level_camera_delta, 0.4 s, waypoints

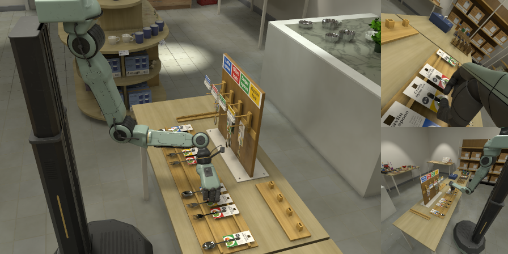R 117 1160 1183, 1 100 -3, 25 -3 -97, 2, tips 22 41 129, 24 72 131, 8 53 90, -13 48 80. Base. Camera 1201, 1 55 83, 100 -2 0

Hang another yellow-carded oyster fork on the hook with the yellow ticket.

R500504501500500500501t500499500i499500500m500500499r500500500 B500500500
